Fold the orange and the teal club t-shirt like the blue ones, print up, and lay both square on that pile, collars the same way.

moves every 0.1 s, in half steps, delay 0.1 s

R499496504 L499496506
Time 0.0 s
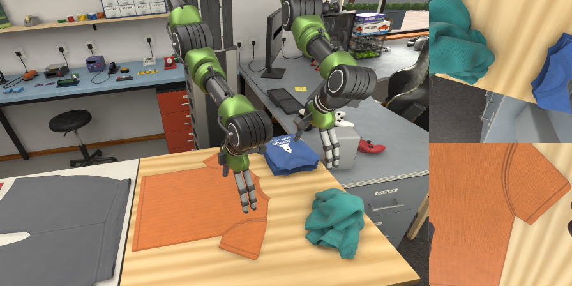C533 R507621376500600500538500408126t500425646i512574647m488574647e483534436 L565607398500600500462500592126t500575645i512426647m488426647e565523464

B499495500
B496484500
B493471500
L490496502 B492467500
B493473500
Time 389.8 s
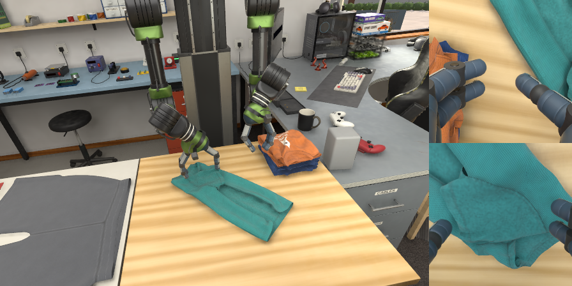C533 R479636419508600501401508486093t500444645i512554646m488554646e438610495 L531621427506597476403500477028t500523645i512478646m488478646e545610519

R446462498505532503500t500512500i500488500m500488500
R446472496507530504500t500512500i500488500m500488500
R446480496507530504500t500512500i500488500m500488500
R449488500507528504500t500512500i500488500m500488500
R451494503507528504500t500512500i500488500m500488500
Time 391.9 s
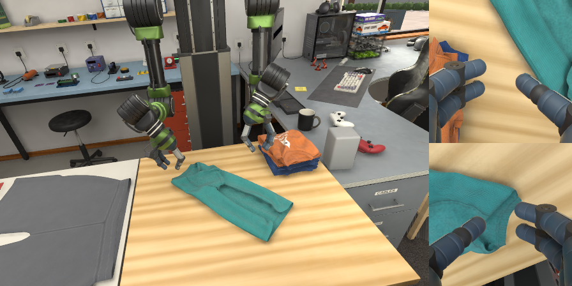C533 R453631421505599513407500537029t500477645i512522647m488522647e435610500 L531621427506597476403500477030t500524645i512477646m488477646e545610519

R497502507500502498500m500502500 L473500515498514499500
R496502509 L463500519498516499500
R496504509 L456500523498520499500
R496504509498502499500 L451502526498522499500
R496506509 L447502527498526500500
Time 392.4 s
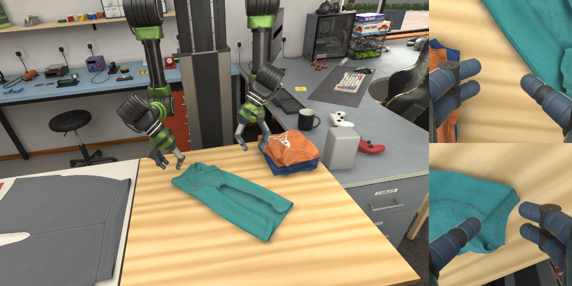C533 R453632422506599513407501538036t500473645i512526647m488526647e435610501 L525621429504597474401501485038t500528645i512473646m488473646e545610521

R496508511499502496500 L443504528498528500500
R494510512499502496500 L437504529498530500500
R494510512 L433506532500530498500
R494512512498502499500 L432508532500532498500
R496512511498502499500 L432508532500532498500
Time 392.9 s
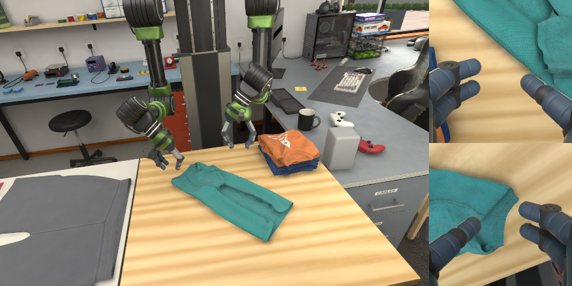C533 R452634424508599512408503539036t500473645i512526647m488526647e435610504 L513622435500596473400501505038t500528645i512473646m488473646e545610523

R496516511500502498500 L431510530500534498500
R496516509500502498500 L429512531500534498500
R497516507500502498500 L429514531500536498500
R497516507 L429516531500536498500
R499516506 L429520531501536498500
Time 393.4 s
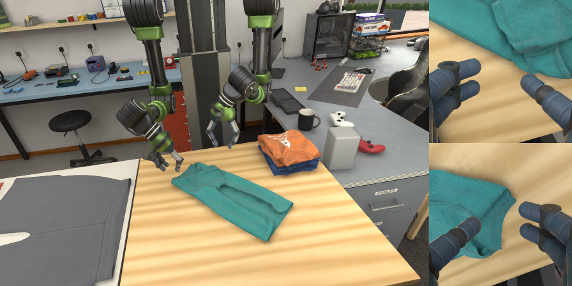C533 R451637425510599511408504540036t500473645i512526647m488526647e436610508 L499625441496596473404504528038t500528645i512473646m488473646e545610522

R499518504 L432526532503536497500
R499518502 L433530532505536495500
R500518502 L435536529504534493500
R500518502 L440540524506532492500
R500518502 L445544521506528492500
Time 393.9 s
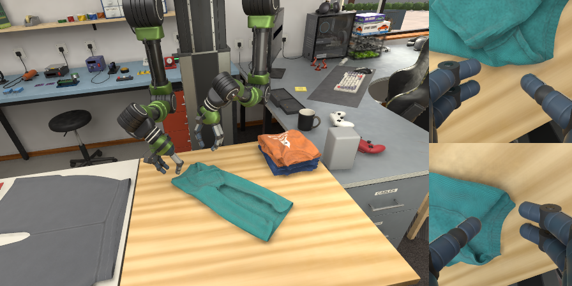C533 R451641426510599511409505540036t500473645i512526647m488526647e436610510 L484630447492597476414506551038t500528645i512473646m488473646e543610519

R500518502 L454544515506524492500
R500518502 L461544509504520493500
R500516502 L470544503504516493500
R500514502 L477546499503512493500
R500512502 L485544497503510493500
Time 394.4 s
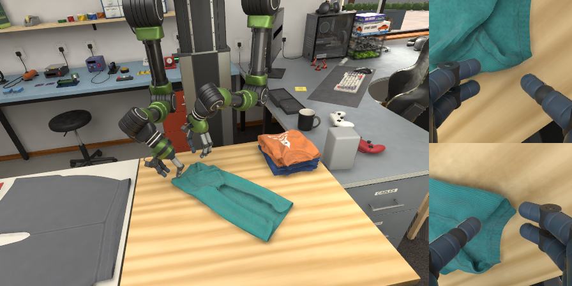C533 R451645426510599511409505540036t500473645i512526647m488526647e436610511 L475639449495598481425508565038t500528645i512473646m488473646e539610515

R500510502 L491540496503506493500
L495526495
L498514499
R500500502
hold
